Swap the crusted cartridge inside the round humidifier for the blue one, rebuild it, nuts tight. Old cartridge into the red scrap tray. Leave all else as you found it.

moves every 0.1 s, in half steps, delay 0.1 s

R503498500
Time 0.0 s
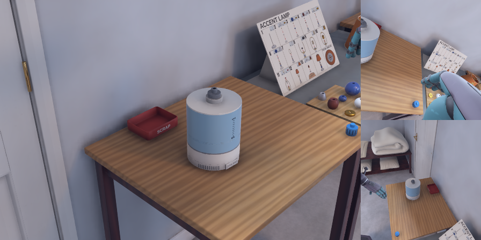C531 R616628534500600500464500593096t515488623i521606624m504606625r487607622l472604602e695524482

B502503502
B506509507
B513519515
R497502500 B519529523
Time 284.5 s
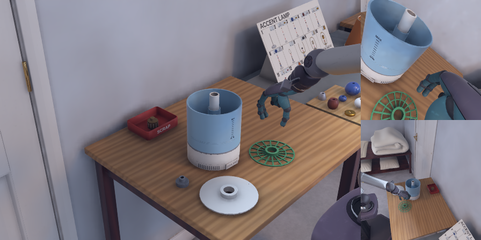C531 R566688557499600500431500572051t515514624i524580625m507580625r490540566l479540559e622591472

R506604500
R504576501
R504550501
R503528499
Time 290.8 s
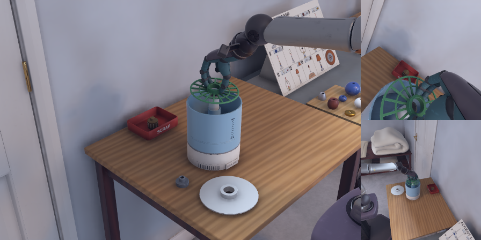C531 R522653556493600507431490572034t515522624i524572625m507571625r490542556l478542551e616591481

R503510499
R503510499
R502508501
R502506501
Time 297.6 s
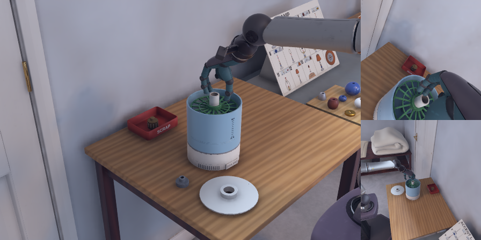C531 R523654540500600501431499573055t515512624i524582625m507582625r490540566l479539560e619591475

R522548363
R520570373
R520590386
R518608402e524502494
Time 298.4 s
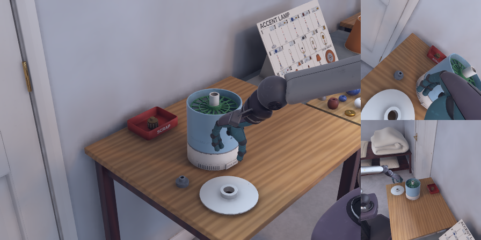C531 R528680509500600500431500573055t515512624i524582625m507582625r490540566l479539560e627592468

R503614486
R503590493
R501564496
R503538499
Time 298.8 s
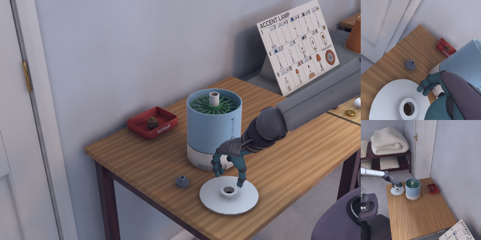C531 R528699507500600500431500573055t515512624i524582625m507582625r490540566l479539560e617591478

hold
hold
hold
hold
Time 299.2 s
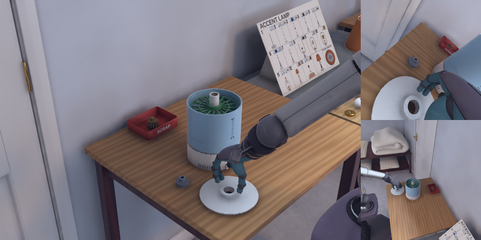C531 R529702507500600500431500573055t515512624i524582625m507582625r490540566l479539560e615591480

hold
hold
R501500503
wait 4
R502506501
R502516501t500501500m500499500
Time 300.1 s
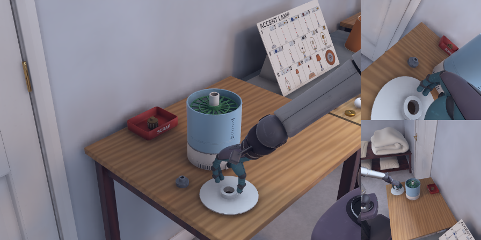C531 R529702507500600500431500573055t515512624i524582625m507582625r490540566l479539560e615591480

R502526501t500507500i500497500m500497500l500500499
R502530501t500505500i500495500m500495500l500501500
R502526501t500505500i500495500m500495500l500500501
R502520501t500504500i500495500m500495500l500500501
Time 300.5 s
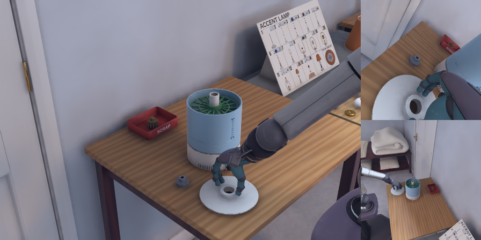C531 R528705507500600500431500573046t515517624i524578625m507578625r490540566l479539559e611591483

Ri500495500m500495500
Rt500499500i500495500m500499500
Rt500500499i500499500m500499500
Rt501510498i499496499m500495498r500500499l501500499
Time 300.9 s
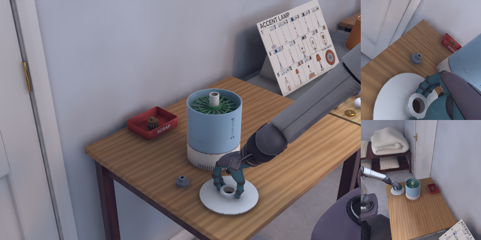C531 R528707507500600500431500573042t515517624i524574626m507575626r490540566l478539560e610591484

Rt502521496i499492498m499491497r500500497l501500497
Rt502527494i499488498m499488497
Ri499488498r500500497l501500497
Ri499487497m500487497r500500497l501500497
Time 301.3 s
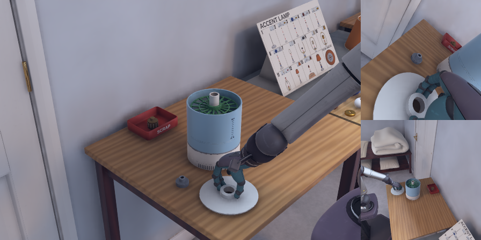C531 R528707507500600500431500573038t515520624i524573625m506574625r490540563l479539557e610591484

hold
Rr500500497l500500498
Rt502526493i498487497m500488496l500500498e497500490
Rr500501497l500500498
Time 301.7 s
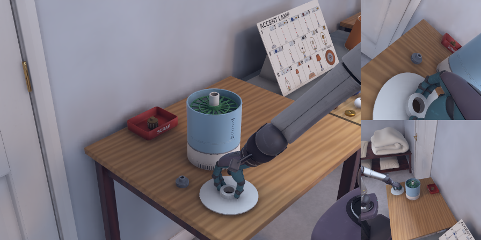C531 R528707507500600500431500573038t515520624i524573625m506573625r490540559l479539554e610591484

Re497500484
Rl500501498
Re497500486
R502494501r499501499l500501499
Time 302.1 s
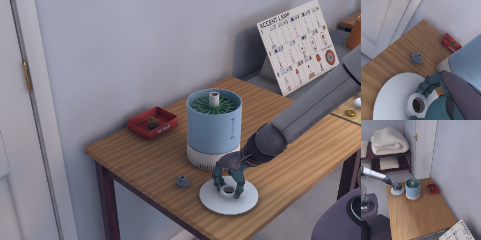C531 R528707507500600500431500573038t515520624i524573625m506573625r490541557l479540552e610591482

R502480501
R502454501
R502418501r500501499l500501499
R502386501
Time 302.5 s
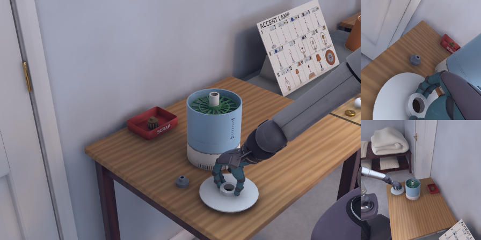C531 R528702507500600500431500573038t515520624i524573625m506573625r490542557l478541551e614591479

R503364499
R501354498
R502350501502498501500e579510472
R501350509501498503500e565512486
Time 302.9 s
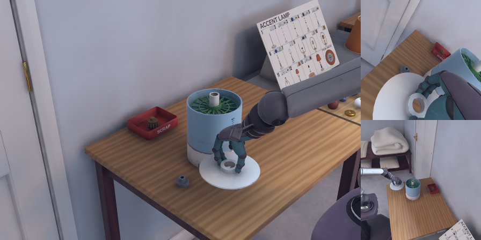C531 R528683508500600500432500573038t515520624i524573625m506573625r490542556l478541551e625591474

R499350519503498503500e553510501
R497356537503500503500e534506511
R495364558503500503500
R493380581503500503500
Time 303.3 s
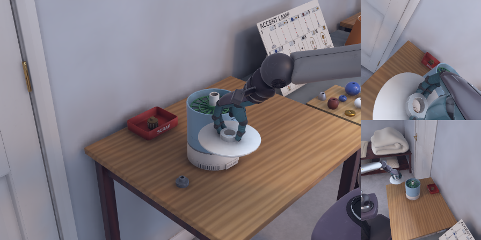C531 R528660511498600502431498572038t515520624i524573625m506573625r490542556l478541551e635593472

R488400605505500504500
R485424623505500504500
R482452637505500504500
R483478641505500504500
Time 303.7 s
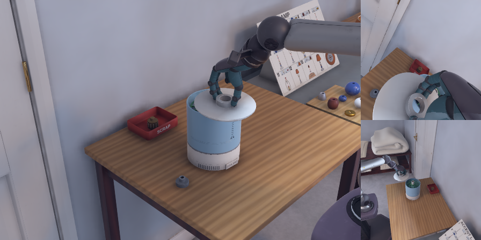C531 R525644530496600504431495572038t515520624i524573625m506573625r490542556l478541551e630592474

R484504639505500504500
R486524627505502504500
R490538605504502506500
R492544576
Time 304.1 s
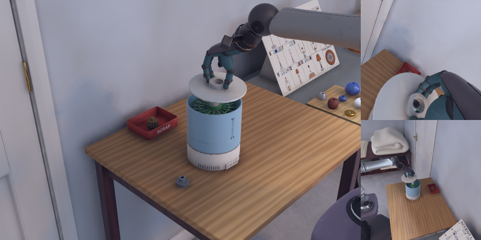C531 R522646550495600506431492572038t515520624i524573625m506573625r490542556l478541551e618591477

R498540544503500503500
R500530522
hold
hold
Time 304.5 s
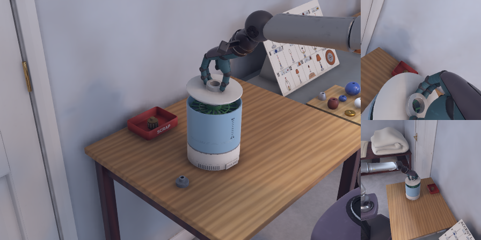C531 R522652556494600507431491572038t515520624i524573625m506573625r490542556l478541551e614591479

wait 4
R503498499
R503498497
hold
hold
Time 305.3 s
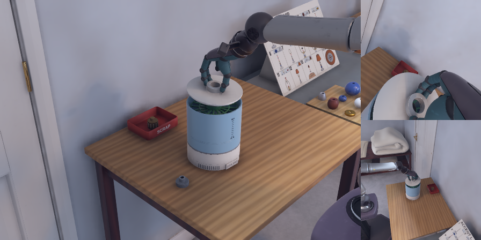C531 R522652556493600507431490572038t515520624i524573625m506573625r490542556l478541551e614591479

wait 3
R502500501
R502504501
R503508499
R503510499
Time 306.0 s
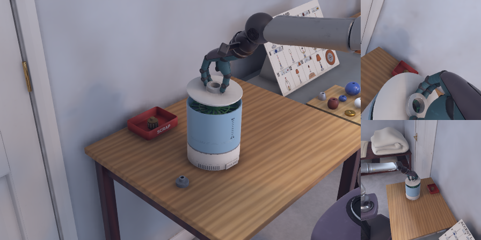C531 R522653556493600507431490572038t515520624i524573625m506573625r490542556l478541551e614591479

R503512499
R503510499
R502508501
R502506501
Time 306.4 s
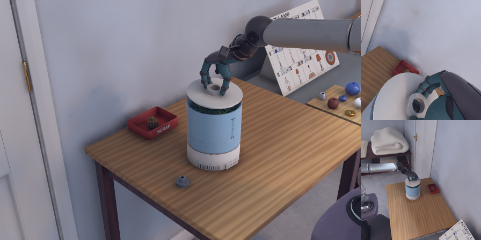C531 R522654556493600507431491572038t515520624i524573625m506573625r490542556l478541551e614591479

hold
R502502501
R502500501
R501500503
R499500502
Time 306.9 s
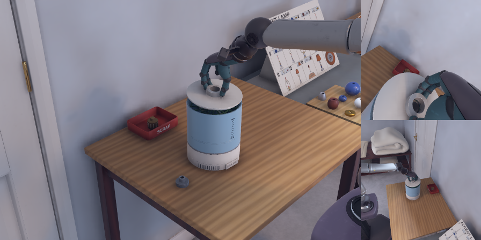C531 R521655556493600507431490572038t515520624i524573625m506573625r490542556l478541551e614591479

hold
R502502501
R502504501497500497500
R502508501492500493500
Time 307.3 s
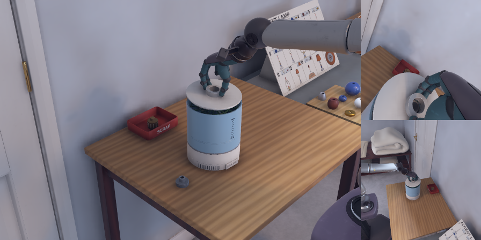C531 R521656556493600507431490572038t515520624i524573625m506573625r490542556l478541551e613591479

R499510502489500489500
R499510502488500487500
R500510500491500490500
R500512500
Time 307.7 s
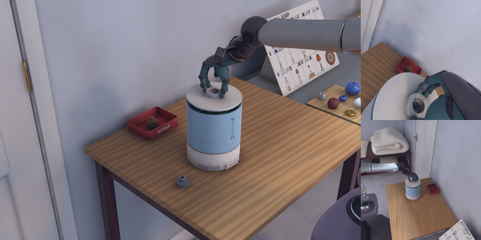C531 R521657556499600501431498572038t515520624i524573625m506573625r490542556l478541551e609591481

R503512499
R503512499
R503512499
R503512499
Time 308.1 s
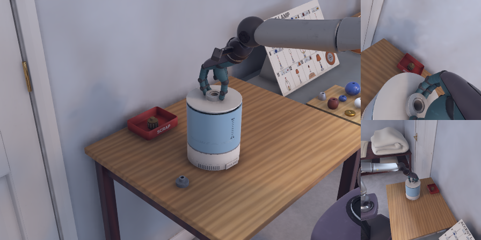C531 R521660556501600500431501573038t515520624i524573625m506573625r490542556l478541551e608591482

hold
hold
hold
hold
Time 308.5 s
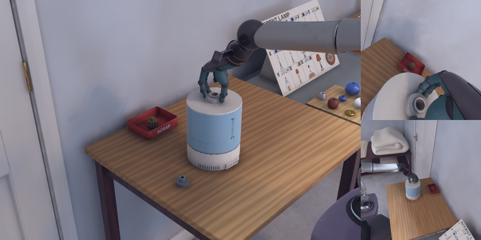C531 R521661556501600500431501573039t515519624i524573625m506574625r490542556l478541551e608591482

R502500501t501514497i499493498m500494498
Rt500501500i500499500m500499500
Rt500498500i500502500m500502500
Rt500496500i500504500m500504500
Rt500497500i500504500m500504500
hold
Rr500498502l501499502
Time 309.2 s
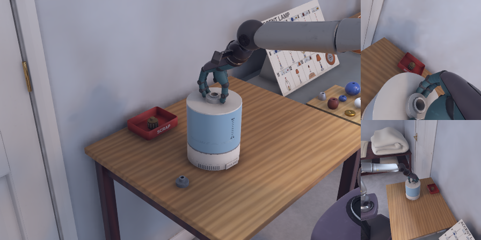C531 R521661556501600500431501573047t515515624i524577625m506578625r490542556l478541551e608591482

Rr500498506l501498505
R503490499t500497500i500504500m500503500l500499504
R503470499l500499502
R503458499r500500502l500500504
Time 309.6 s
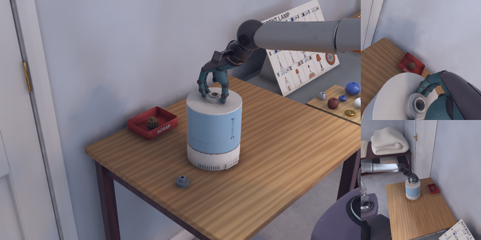C531 R521660556501600500431501573052t515513624i524581625m506580625r490540562l478540555e608591482

R503460497499500502500r500500502
R503472497r500500502l501500504
Rr500500502
Rr500500502
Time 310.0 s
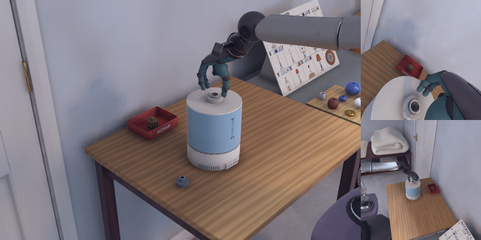C531 R521655556500600499431501573054t515512624i524581625m506581625r490540564l479539559e609591481

Rr500500502
R503498499
hold
R501498498t500503500i500497500m500497500
R495498490t501507500r500500499l500500499
R485496477t500503500r500500501l500499500
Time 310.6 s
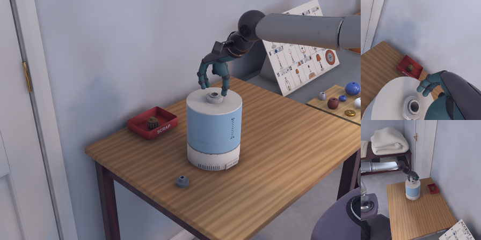C531 R521655555500600499431500573049t515515624i524579625m506579625r490540566l479539560e609591481

R467496451t500508499i499496500m500496499r500500499l500500499
R449498425t500499500i500499500m501500500r500500501l500500501
R434506402t500498500m500501500
R424516390
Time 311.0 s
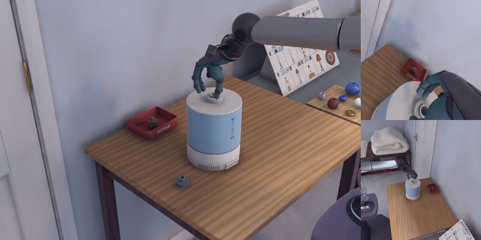C531 R514655546500600500431500573045t515517624i524577625m506577625r490540566l479539560e609591481

R422534389
R425552392l500500499
R435578407
R448600423
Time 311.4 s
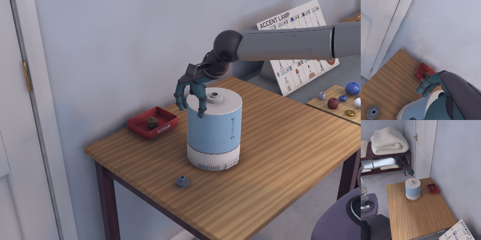C531 R502662529500600500431500573047t515516624i524578625m506578625r490540567l478539560e604592480

R465622446
R480634467
R493636485e439516492
R500634494
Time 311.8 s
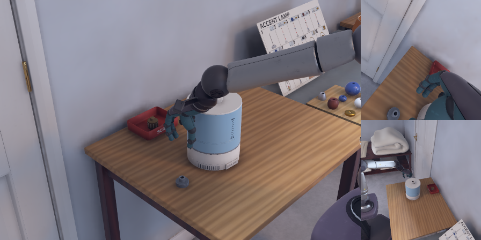C531 R497679522500600500431501573047t515516624i524578625m506578625r490540567l478539559e597593480

R503618499
R504600500
R504572500
R504548500
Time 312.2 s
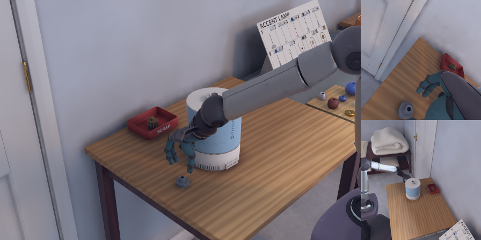C531 R497699522500600499431501573047t515516624i524578625m506578625r490540567l478539559e586596479

R503526499
R502512501
hold
hold
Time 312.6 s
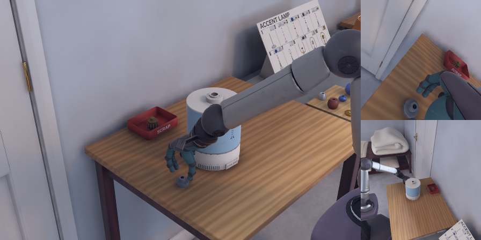C531 R497703522500600499431500573047t515516624i524578625m506578625r490540567l478539559e584597478

hold
R502508501
R502520501t500501500
R503532499t500506500i500497500m500498500r500500499
R503538499t500505500i500495500m500496500
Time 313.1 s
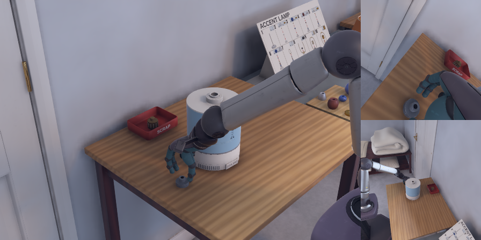C531 R497705522500600499431501573045t515517624i524577625m506578625r490540566l478539559e582598478

R503532499t500504500i500495500m500495500
R502526501t500504500i500495500m500495500
Ri500495500m500495500
Rt500503500i500495500m500496500
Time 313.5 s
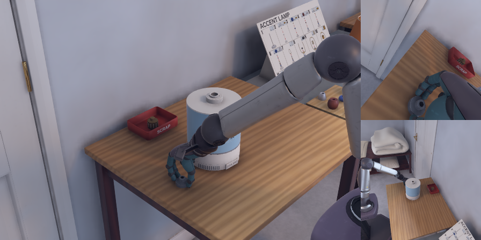C531 R497710522500600499431501573035t515522624i524571625m506572625r490540566l478539559e579599477

Rt500499500i499500500m500496500
Rt500506499i499498499m500499499
Rt501513498i499495499m500497499r500500497l501501498
Rt501516497i500493499m500496499
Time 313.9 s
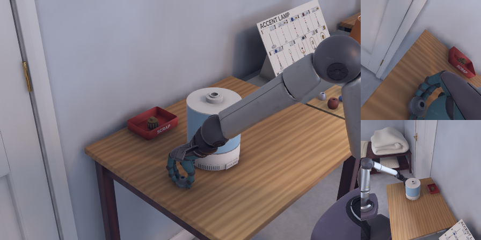C531 R497710522500600500431500573032t515523624i523570625m506570625r490540565l478539559e579600477

Rt501511498i500495499m500496499r500500497l501501497
Rt501512497i499493498m500495498r500500497
R502494501t501514496i499492498m500493498l500500498
R503480499t501510498i499494499m500496499r500500497l500500498
R503454499l500500498
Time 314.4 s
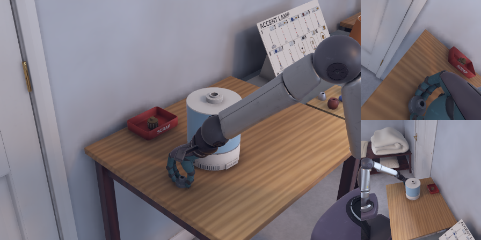C531 R497710522500600500431500573030t515524624i524570625m506570625r490540561l479540556e579600477

R503420499r500501497l500501498
R504392501502500501500l500501498
R505372504
R508362507503500503500r500501498l500501498
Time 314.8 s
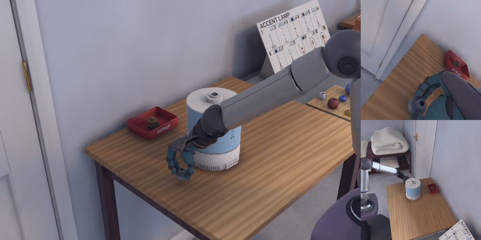C531 R497698522500600500431500573030t515524624i524570625m506570625r490541558l478541553e588596479

R514358514503500503500
R521360523505500504500
R530364535505500504500r499501499
R538370547
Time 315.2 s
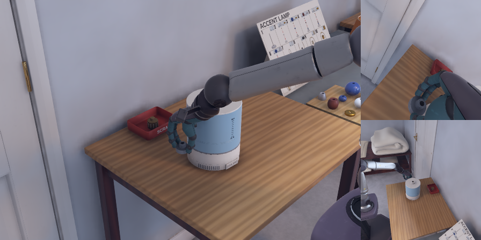C531 R499676525498600502431497573030t515524624i524570625m506570625r490542556l478542551e600592479

R548378561503500503500
R558392573503500503500
R566406585505500504500
R571428593
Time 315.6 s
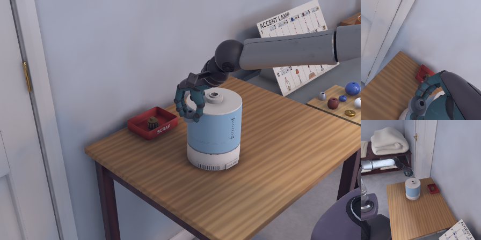C531 R506658534496600504431494573030t515524624i524570625m506570625r490542556l478542551e610591479

R576450599505500504500
R571474593
R562496579503500503500
R546512558
